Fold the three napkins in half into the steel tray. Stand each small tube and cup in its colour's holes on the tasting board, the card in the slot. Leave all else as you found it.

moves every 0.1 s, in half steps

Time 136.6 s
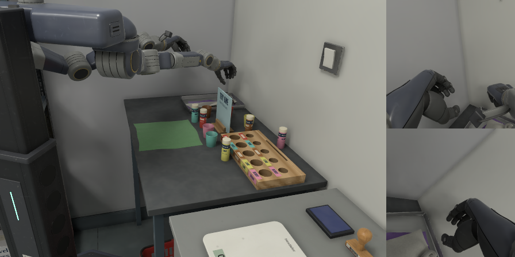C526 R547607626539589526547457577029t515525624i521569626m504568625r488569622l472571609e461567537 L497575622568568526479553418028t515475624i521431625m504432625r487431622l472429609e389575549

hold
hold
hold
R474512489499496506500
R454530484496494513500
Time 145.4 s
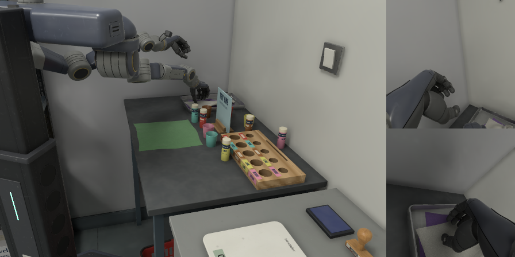C526 R513636630510598518546479586029t516525624i521569626m504568625r488569622l472571609e452574535 L497575622568568526479553418028t515475624i521431625m504432625r487431622l472429609e390575549

R500456470502504500500t500499500e459478509
R502448447500506500500t499501500
R500446437500508500500
R502448437500508500500t499501500
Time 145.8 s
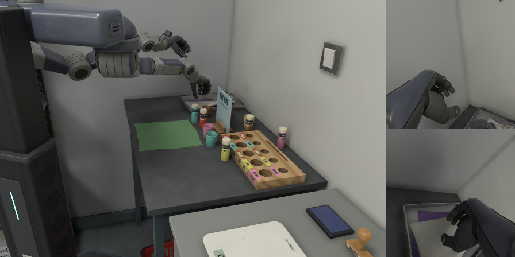C526 R513626621511598519550479584029t516525624i521569626m504568625r488569622l472571609e440570536 L497575622568568526479553418028t515475624i521431625m504432625r487431622l472429609e390575549

R505450439500508500500
R505454445498506500500
R502470466498504500500e482488498
Re496492500
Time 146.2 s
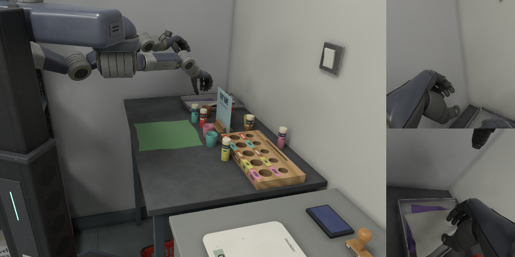C526 R514618610512598518554479582028t515525624i521569626m504568625r488569622l472571609e432568535 L497575622568568526479553418028t515475624i521431625m504432625r487431622l472429609e390575549

hold
R500498498
hold
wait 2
R500496498
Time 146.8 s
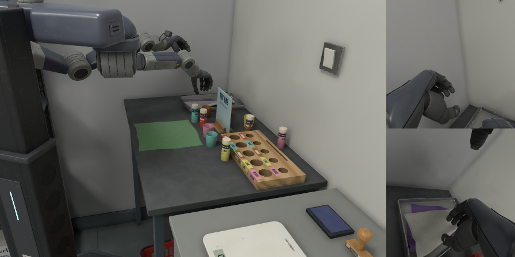C526 R514618610511598517554479582028t515525624i521569626m504568625r488569622l472571609e432567535 L497575622568568526479553418028t515475624i521431625m504432625r487431622l472429609e390575549

hold
hold
hold
R492486469500506502500t500492500i500508500m500509500r500508500l501508500
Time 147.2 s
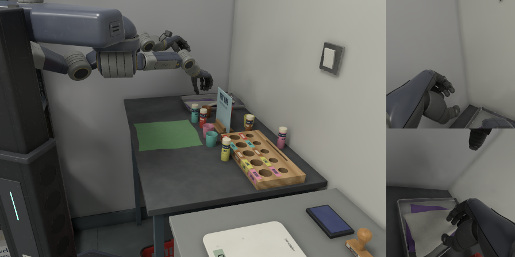C526 R515617609511598517554479581029t515525624i521569626m504569625r488569622l472571609e432567535 L497575622568568526479553418028t515475624i521431625m504432625r487431622l472429609e390575549

R488474437499514504500t500483500i500516500m500517500r500516500l500516500e459488491
R485468425499516504500t500481500i500518500m500519500r500515500l500518499e454482489
R485468423497516504500r500513500e458482489
R487468425497516504500e465482490
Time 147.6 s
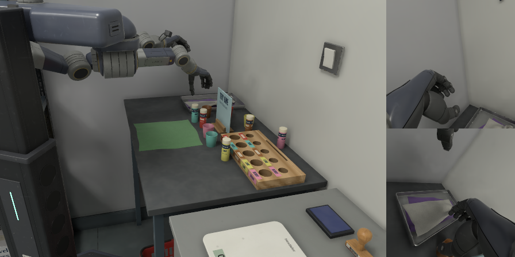C526 R512610593510598515564482574068t515506625i521588626m504589625r488588622l472591608e423564533 L497575622568568526479553418028t515475624i521431625m504432625r487431622l472429609e390575549

R489472427497516506500e467480490
R491480429499514506500
R492486433499514506500
R494490432497516506500
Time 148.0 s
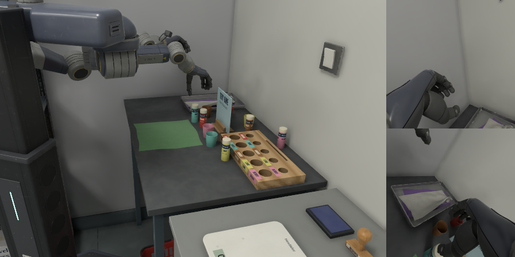C526 R510607579507599513573485567070t515504624i521589626m504589625r488590622l472591608e416561530 L497575622568568526479553418028t515475624i521431625m504432625r487431622l472429609e390575549

R494492434499516506500
R494492434499514506500e483484494
R494492438499514504500
R497494462
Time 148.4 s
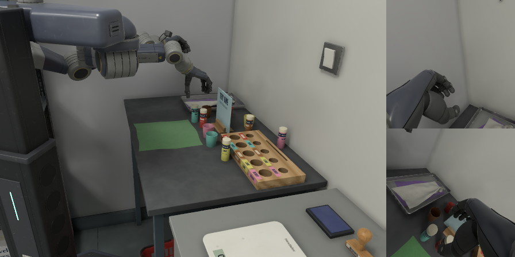C526 R509605565505599512581488558070t515504624i521589626m504589625r488590622l472591608e411559528 L497575622568568526479553418028t515475624i521431625m504432625r487431622l472429609e390575549

R498498486498502502500
hold
hold
hold
hold
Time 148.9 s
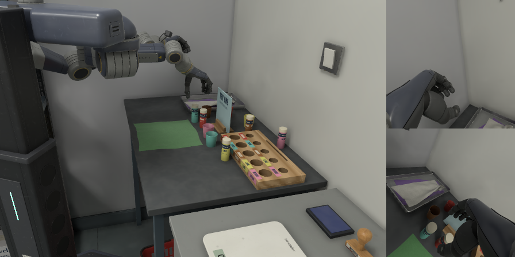C526 R509605565504599512581490558070t515504624i521589626m504589625r488590622l472591608e411559528 L497575622568568526479553418028t515475624i521431625m504432625r487431622l472429609e390575549

B497498500
B487492500
B474484500
B462477500
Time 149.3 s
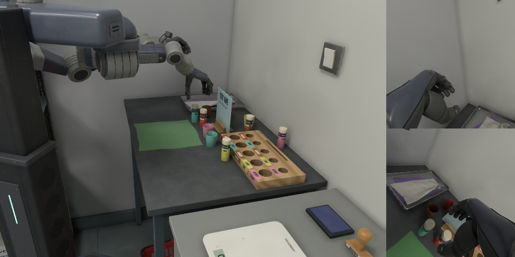C526 R510606560505599511581490558070t515504624i521589626m504589625r488590622l472591608e413559522 L498576618568568526479553418028t515475624i521431625m504432625r487431622l472429609e391575543

B455473500
B453472500
B456473500
B463478500
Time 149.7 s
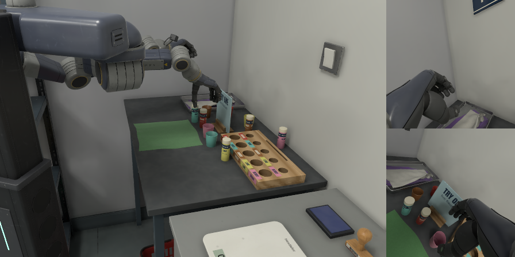C526 R518605535504599512581489558070t515504624i521589626m504589625r488590622l472591608e420559500 L505574592568568527479554418028t515475624i521431625m504432625r487431622l472429609e398575521

B475485500
L495502507500500500500 B488493500
hold
hold
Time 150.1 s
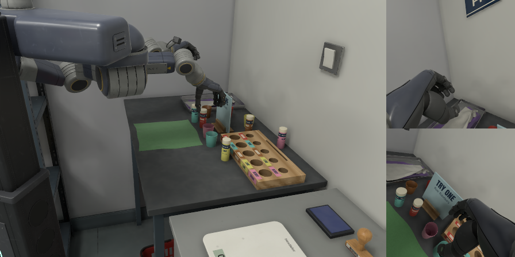C526 R520605528504599512581490558070t515504624i521589626m504589625r488590622l472591608e422559492 L507575586568568527479554418028t515475624i521431625m504432625r487431622l472429609e400575513

hold
hold
hold
hold
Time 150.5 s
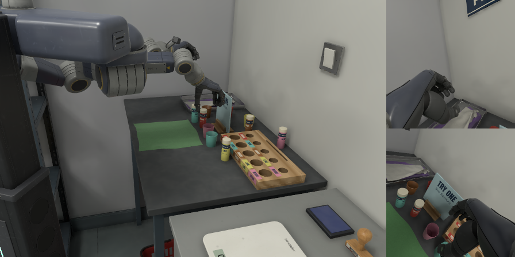C526 R520605529504599512581490558070t515504624i521589626m504589625r488590622l472591608e422559492 L507575586568568527479553418028t515475624i521431625m504432625r487431622l472429609e400575513

hold
hold
hold
hold
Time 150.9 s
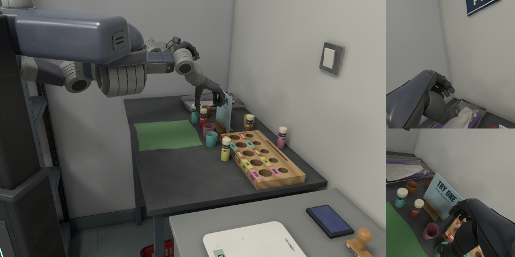C526 R520605529504599512581490558070t515504624i521589626m504589625r488590622l472591608e422559492 L507575586568568527479553418028t515475624i521431625m504432625r487431622l472429609e400575513

R500496496
R503492496502502500500e504508502
R509488495504506498500e508524499
R515482494506508497500e510534499
